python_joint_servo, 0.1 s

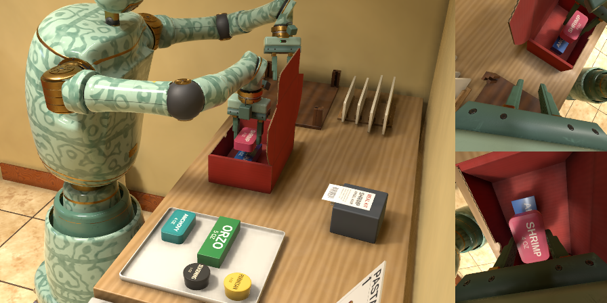R joints 109 8 -94 87 128 -105 25, 510 17 84, -1 0 -100, 100 -6 -1, 55. L joints 89 57 -53 98 137 -115 5, 552 271 178, 13 -41 -90, -96 -29 0, 32. Torso joints 206. Base. Camera 830 -1368 832, -23 84 -49, 96 27 2
right.servo_j([1.902, 0.147, -1.640, 1.511, 2.238, -1.838, 0.432])
right.gripper.move(0.055)
left.servo_j([1.552, 0.990, -0.923, 1.705, 2.386, -2.002, 0.093])
left.gripper.move(0.032)
torso.move(0.206)
base.move(0.000, 0.000, 0.000)

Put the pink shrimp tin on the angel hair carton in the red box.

right.servo_j([1.838, 0.150, -1.654, 1.514, 2.150, -1.792, 0.415])
right.gripper.move(0.045)
left.servo_j([1.551, 0.991, -0.922, 1.706, 2.387, -2.001, 0.092])
